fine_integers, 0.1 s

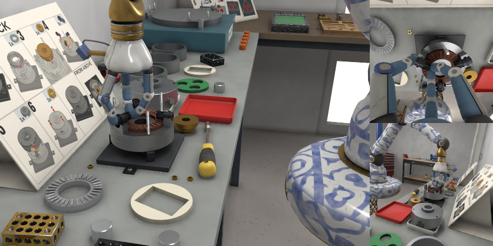R 545 32 100, 1 0 -100, -47 -88 -1, 20, tips 0 -42 146, 6 3 146, -5 3 146. Base. Camera 264 733 426, 21 -88 -42, -97 -24 0
54482,3159,10035,-30402,7653,-187,2036,0,-4237,14643,580,258,14572,-517,266,14605,0,0,0

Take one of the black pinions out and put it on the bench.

54490,3167,11810,-30401,7655,-176,1846,0,-2837,14367,-921,-541,13522,1060,-618,13529,-1,6,4
